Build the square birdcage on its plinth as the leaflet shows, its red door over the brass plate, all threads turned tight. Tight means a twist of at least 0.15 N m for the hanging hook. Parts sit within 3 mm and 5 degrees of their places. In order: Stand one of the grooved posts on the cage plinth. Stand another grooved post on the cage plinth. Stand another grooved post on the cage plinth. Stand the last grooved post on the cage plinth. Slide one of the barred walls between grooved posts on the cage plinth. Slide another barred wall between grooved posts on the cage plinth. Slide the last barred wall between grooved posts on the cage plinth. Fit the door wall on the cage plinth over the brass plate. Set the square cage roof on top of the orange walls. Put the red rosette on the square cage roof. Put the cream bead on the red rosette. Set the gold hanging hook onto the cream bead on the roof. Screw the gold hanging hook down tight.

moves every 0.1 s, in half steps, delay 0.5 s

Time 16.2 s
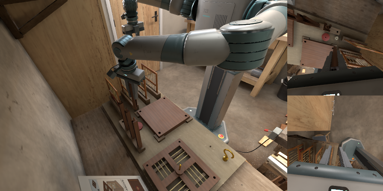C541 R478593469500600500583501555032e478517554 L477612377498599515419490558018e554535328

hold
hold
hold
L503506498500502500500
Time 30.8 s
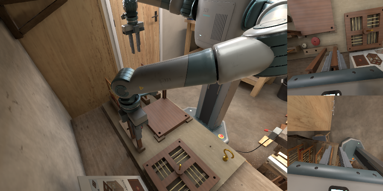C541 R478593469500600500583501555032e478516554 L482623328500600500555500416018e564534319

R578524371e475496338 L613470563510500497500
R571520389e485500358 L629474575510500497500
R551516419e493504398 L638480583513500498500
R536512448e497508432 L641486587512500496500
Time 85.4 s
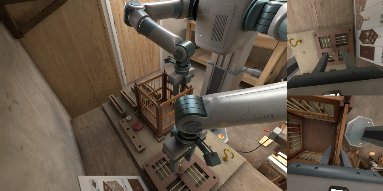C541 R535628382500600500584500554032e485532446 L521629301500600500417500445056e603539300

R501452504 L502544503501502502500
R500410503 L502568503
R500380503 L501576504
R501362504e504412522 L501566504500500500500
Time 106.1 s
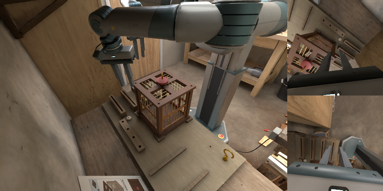C541 R485598459500600500583500555032e472521542 L471591372509599511404506529035e547525338

L512620516497530510500
L509586508
L505558504
L504530499501502502500
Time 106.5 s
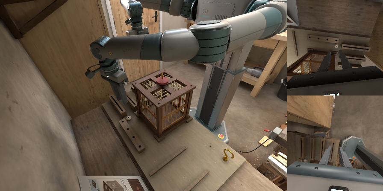C541 R485598458500600500583500555032e472521542 L463618371505600502431502573035e541542343

L503512500
hold
hold
hold
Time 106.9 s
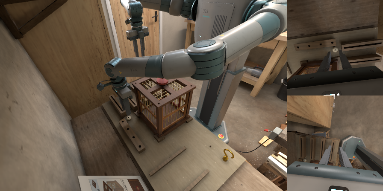C541 R485598459500600499583500555032e472522542 L465638374500600500445501583035e542552343

L503514498
L503530498500498500500e494516512
L503546498
L502548499
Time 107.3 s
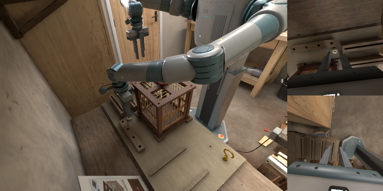C541 R485598459500600500583500555032e472522542 L465641374500600500445500584035e542554343

L503540500
L504528499
L504514499
hold
hold
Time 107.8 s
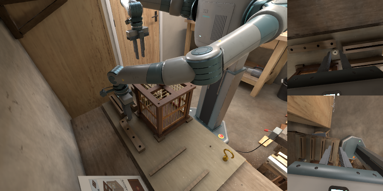C541 R485598459500600500583500555032e472522542 L465645373500600500445500583035e542556344

L503498500500500500465
hold
hold
hold
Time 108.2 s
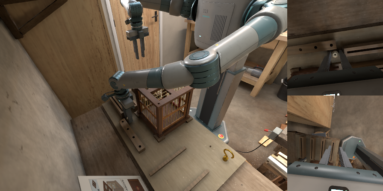C541 R485598459500600500583500555032e472522542 L465651373500600500445500583035e542559345

hold
hold
L503480500
L503462498
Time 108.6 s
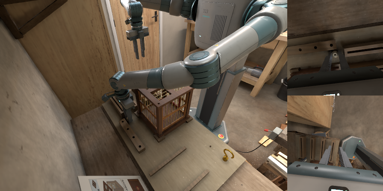C541 R485598459500600500583500555032e472522542 L465651373500600500445500583027e542559345

L501440492500502500500
L501426482
L503402468500504500500e506446481
L507378457500506500500e515428471
L520358460500506503500e526416458
L531350474496502505500e536410455
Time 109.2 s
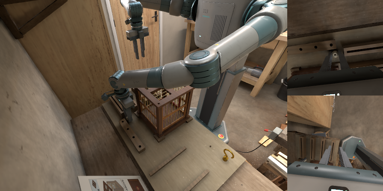C541 R485598459500600500583500555032e472522542 L465648373500600500445500583027e542557344

L543348490494498509500e539406455
L548348501493496510500
L554350505494498509500
L560360507493498508500
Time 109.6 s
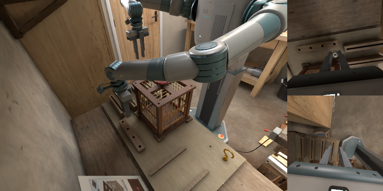C541 R485598459500600499583500555032e472521542 L465631368500600500447500585027e545545339

L576382515495498506500e549428468
L594406524495498506500e553436467
L613424537e557442467
L625432546
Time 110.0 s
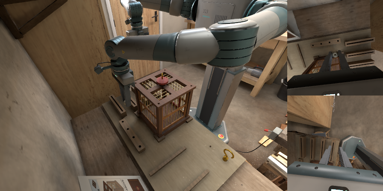C541 R485598458500600500583500555032e472521542 L470609366495600497447500585027e551533332

L625432543502500496500
L618436534506500491500
L602456516512498483500
L582482503516498478500
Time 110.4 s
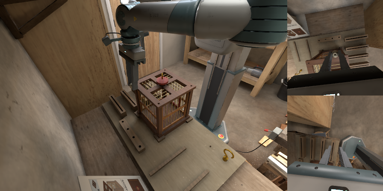C541 R485598459500600499583500555032e472522542 L484586369489599493446500584027e563517324

L552506496513498480500
L529518495e504514492
L512516499e499506498
hold
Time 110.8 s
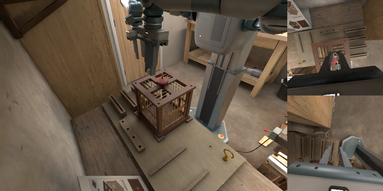C541 R485598459500600499583500555032e472522542 L502576375489599493446500584027e570511321

hold
hold
hold
hold
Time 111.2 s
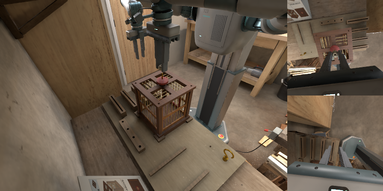C541 R485598458500600500583500555032e472521542 L512576375500600500445500584027e574512317

L503506500
L503512500
L504516502
L503514500
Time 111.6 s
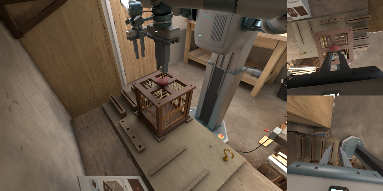C541 R485598458500600500583500555032e472521542 L513576376500600500445500583027e574512317

L503510500
L503508500
L503506500
hold
hold
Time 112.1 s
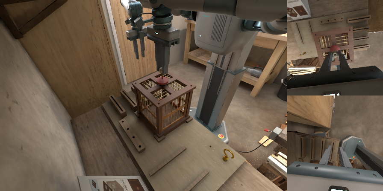C541 R485598458500600500583500555032e472521542 L513578376500600500445500583027e574513317

hold
L503514500
L503528500
L503536500
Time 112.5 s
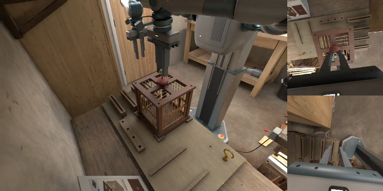C541 R485598458500600500583500555032e472521542 L513580376500600500445500583027e574514317

L504536499
L504536499
hold
hold
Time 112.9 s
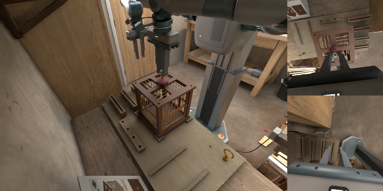C541 R485598458500600500583500555032e472521542 L513581376500600500445500583027e574514317

hold
L504496502
hold
L500500500500500500519
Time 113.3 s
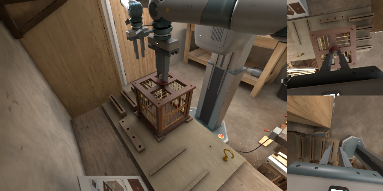C541 R485598458500600500583500555032e472522542 L512587375500600500445500583027e573518316

hold
hold
hold
hold
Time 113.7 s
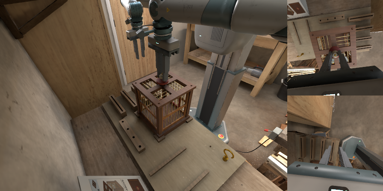C541 R485598459500600499583500555032e472521542 L513586376500600500445500583027e573518316

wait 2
L504478499
L506458498500498500500
L514434489501490502500e519466498
L528430477501480502500e537462489
L551452451501464502500e565474471
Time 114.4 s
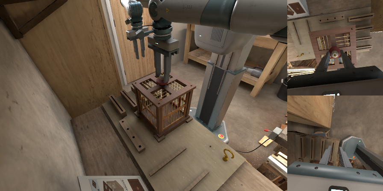C541 R485598458500600500583500555032e472521542 L513586376500600500445500584046e573518316

L574486429502450499500e591496454
L590526407502438499500e611522441
L597556396502434499486e620542440
L597576396500432500500e625552443
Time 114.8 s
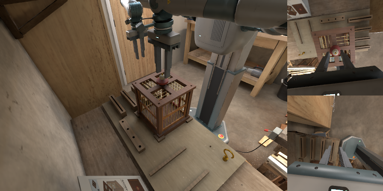C541 R485598458500600500583500555032e472521542 L514578374500600500441500581046e576513315

L595588400499432498500e625556450
L593592404499432498500
L592596406499432498500
L590598407499432498500
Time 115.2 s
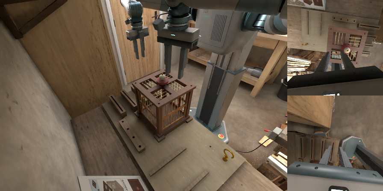C541 R485598458500600499583500555032e472521542 L527579360499600501418499558038e594515307

L590598407499430498500
L588600408499432498500
L588600408499432498500e614552499
L585598410497434500500e606544505
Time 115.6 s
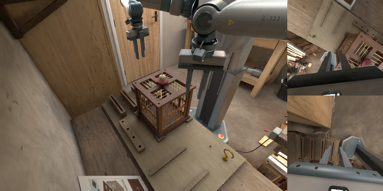C541 R485598458500600500583500555032e472522542 L543595344499600501402499521032e616525299

L582592416497436500500e593536510
L570578430497448500500
L555564446500460500500
L533546467500476500500
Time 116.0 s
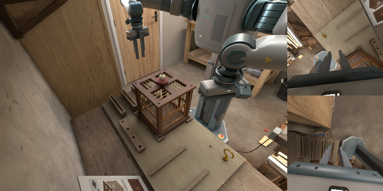C541 R485598458500600500583500555032e472522542 L556610330500600501401500485032e632533297

L516534485
L503520498
hold
hold
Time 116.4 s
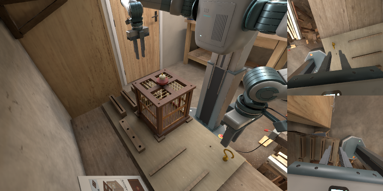C541 R485598458500600500583500555032e472521542 L570627315500600500414500450032e652541299

hold
hold
hold
hold
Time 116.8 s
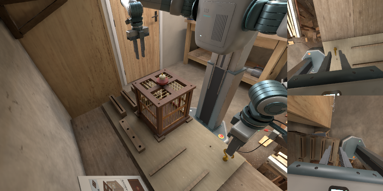C541 R485598458500600500583500555032e472521542 L572632312500600500416500445032e654542299

L501496504
hold
hold
L500498503
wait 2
L501518502
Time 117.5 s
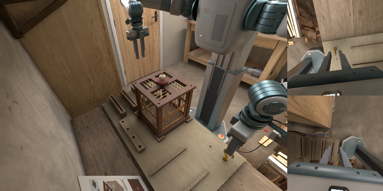C541 R485598458500600500583500555032e472521542 L572632313500600500416500445032e653542299

L501538502500498500500
L501560502
L500568503
L501558502
L502542503
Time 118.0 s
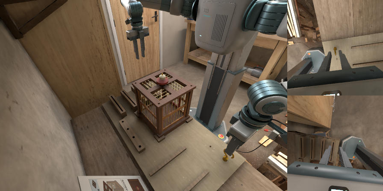C541 R485598458500600500583500555032e472521542 L572632313500600500416500445032e653543299

L502520503
hold
hold
hold
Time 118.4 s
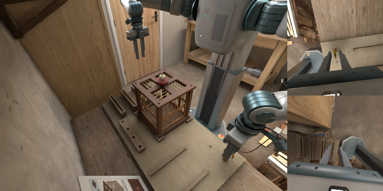C541 R485598458500600500583500555032e472521542 L572643313500600501417501445032e650546299

L501498502500500500468
hold
hold
hold
hold
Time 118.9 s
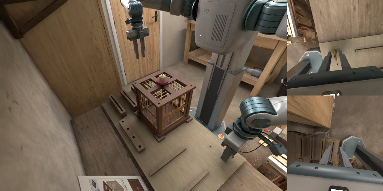C541 R485598458500600500583500555032e472521542 L572646313500600500417500445032e650546299

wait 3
L500480503
L496462505
L483434520498498501500e489476496
L467412540498494501500
L447394560497490500500
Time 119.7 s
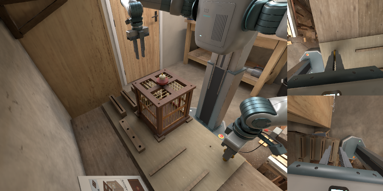C541 R485598458500600500583500555032e472521542 L572646313500600500417500445005e650546298

L434384575500488500500
L427380583500486500500
L427376586500486500500
L427376586500486500500e393442501
